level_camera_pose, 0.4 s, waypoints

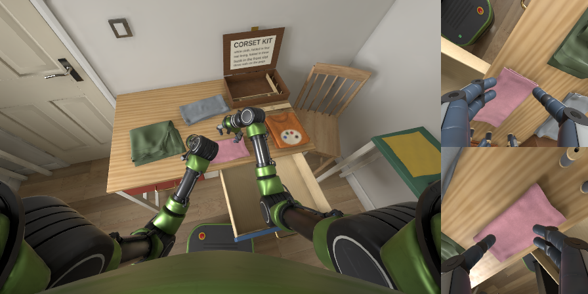R 42 725 481, -8 99 11, 92 12 -37, 61, tips 0 -40 145, 12 38 146, -12 38 146. L -100 723 381, 1 98 18, -68 -13 72, 59, tips 0 39 145, 12 -37 146, -12 -38 146. Base. Head 0 60. Camera 1647, 0 87 50, 100 0 0
R511681370492599511592512463061t500500500i500500500m500500500 L475681345501598518432487572059t500500500i500500500m500500500 B500500500 E500500

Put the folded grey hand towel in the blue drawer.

B597568442 E501500
